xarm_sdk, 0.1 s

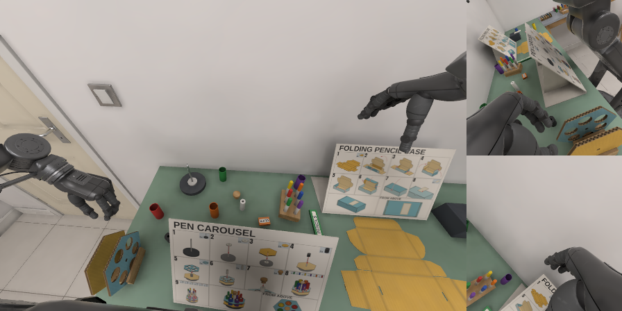R 404 -300 459, 0 0 -100, 97 26 0, 96, tips 15 -12 123, 21 106 124, 4 106 125, -13 107 122, -28 104 102. L 248 397 231, -27 -3 -96, -11 99 0, 24, tips 15 -27 125, 23 -66 125, 6 -66 125, -10 -40 66, -21 -39 60. Base. Head 5 46. Camera 71 7 690, 69 6 -72, 9 -100 0
right.set_servo_cartesian([404.4, -300.3, 459.2, -179.9, 0.2, 105.1])
right.set_gripper_position(850)
right.move_thumb(15.0, -12.1, 123.1)
right.move_index(21.1, 105.7, 124.2)
right.move_middle(4.0, 106.3, 125.3)
right.move_ring(-12.5, 106.7, 121.6)
right.move_little(-28.2, 104.4, 102.2)
left.set_servo_cartesian([248.0, 396.6, 230.9, 180.0, -15.5, -173.6])
left.set_gripper_position(215)
left.move_thumb(15.3, -26.7, 124.8)
left.move_index(23.3, -65.7, 125.1)
left.move_middle(6.2, -66.3, 125.5)
left.move_ring(-9.8, -40.1, 66.4)
left.move_little(-21.5, -39.0, 59.7)
base.move(0.0, 0.0, 0.0)
head.move(5.0, 46.0)

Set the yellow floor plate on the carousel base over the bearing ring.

right.set_servo_cartesian([403.9, -300.1, 459.4, -179.9, 0.2, 105.1])
right.move_thumb(14.9, -12.0, 123.1)
right.move_ring(-12.6, 106.7, 121.6)
left.set_servo_cartesian([219.3, 405.3, 201.3, 180.0, -15.0, -177.1])
left.move_thumb(15.5, -26.7, 124.9)
left.move_index(23.3, -65.9, 125.2)
left.move_middle(6.8, -66.1, 124.9)
left.move_ring(-9.8, -40.1, 66.5)
left.move_little(-21.3, -39.0, 59.8)
base.move(-0.1, -0.1, 0.0)
